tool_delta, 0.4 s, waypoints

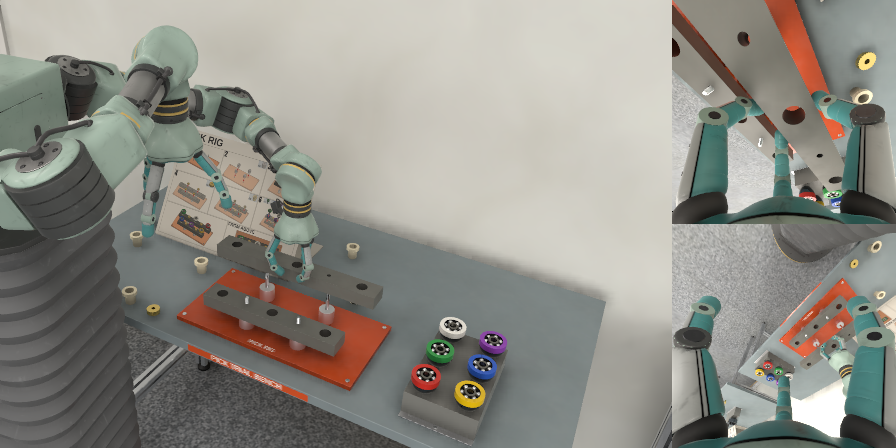R -226 525 905, 0 100 0, 29 0 96, 142, tips 0 -82 147, 71 41 147, -71 41 147. L -39 838 1181, 0 100 -1, 45 1 89, 52, tips 0 42 147, 24 -18 145, -24 -18 145. Base. Camera 971, 3 52 86, 100 -6 0

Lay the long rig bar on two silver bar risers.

R500500500 L500503508498501501485t500478494i496514496m504513496 B500500500
